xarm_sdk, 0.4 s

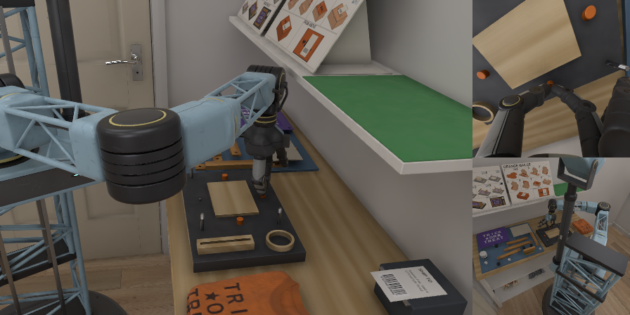R 336 553 67, 3 5 -100, -56 83 2, 0, tips 0 -12 176, 30 121 160, 0 9 179, -30 121 161. Base. Camera 1039 -95 621, -70 55 -45, 60 80 4
arm.set_servo_cartesian([335.5, 552.6, 66.6, 178.6, 2.8, -145.8])
arm.set_gripper_position(0)
arm.move_thumb(0.0, -12.4, 176.0)
arm.move_index(30.3, 121.1, 160.2)
arm.move_middle(0.0, 8.7, 178.8)
arm.move_ring(-30.3, 120.7, 160.6)
base.move(0.0, 0.0, 0.0)

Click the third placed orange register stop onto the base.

arm.set_servo_cartesian([335.7, 552.5, 52.9, 178.6, 2.8, -145.8])
arm.move_thumb(0.0, 9.1, 164.9)
arm.move_index(30.3, 115.9, 164.5)
arm.move_middle(0.0, -24.7, 159.9)
arm.move_ring(-30.3, 116.4, 163.8)
base.move(0.1, 0.0, 0.0)
